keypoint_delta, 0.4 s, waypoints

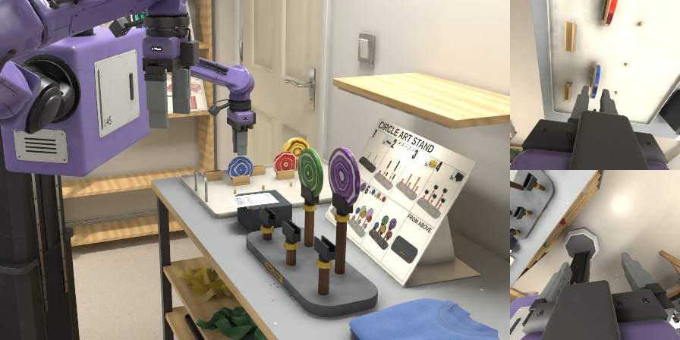R -135 236 1047, 0 100 0, -23 0 -97, 94. L -45 550 1939, 0 100 0, 37 0 -93, 24. Base. Camera 665, 0 30 95, 100 0 0

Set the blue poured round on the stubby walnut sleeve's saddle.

R500500500 L501531500500500501500500501 B500500500
